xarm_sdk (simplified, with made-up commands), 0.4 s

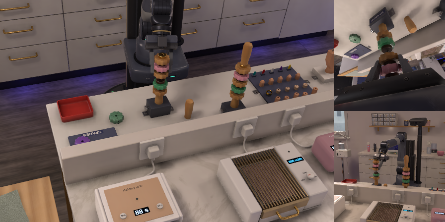R 561 -69 200, 64 -9 -77, 13 99 -1, 51. Camera 1756 -375 1138, -71 20 -68, 21 97 7
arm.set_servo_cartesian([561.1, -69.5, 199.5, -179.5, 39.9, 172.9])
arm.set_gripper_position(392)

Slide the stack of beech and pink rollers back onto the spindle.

arm.set_servo_cartesian([561.2, -69.8, 179.1, -179.5, 40.0, 172.9])
arm.set_gripper_position(318)
